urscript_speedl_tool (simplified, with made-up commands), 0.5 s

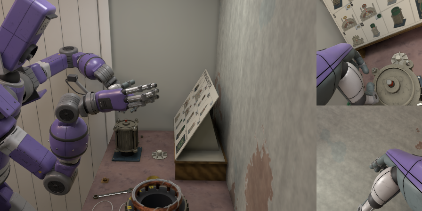R -49 257 861, 79 -17 59, 58 -10 -81, 96, tips 15 -12 123, 21 106 124, 4 106 125, -13 107 122. L -147 545 1355, -3 100 -2, -94 -4 -33, 12, tips 18 -28 106, 18 -66 108, 6 -43 74, -10 -40 66. Base. Camera 747, 0 35 94, 100 0 0

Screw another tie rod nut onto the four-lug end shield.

right: speedl(in_tool([0.000, 0.000, 0.000, 0.00, 0.00, 0.00]), a=5)
right: rq_move(0)
right: set_thumb([0.000, 0.000, 0.000])
right: set_index([0.000, 0.000, 0.000])
right: set_middle([0.000, 0.000, 0.000])
right: set_ring([0.000, 0.000, 0.000])
left: speedl(in_tool([-0.173, -0.155, 0.053, -0.10, -0.02, -0.96]), a=5)
left: rq_move(223)
left: set_thumb([0.000, 0.000, 0.000])
left: set_index([0.000, 0.000, 0.000])
left: set_middle([0.000, 0.000, 0.000])
left: set_ring([0.000, 0.000, 0.000])
set_base([0.000, 0.000, 0.000])
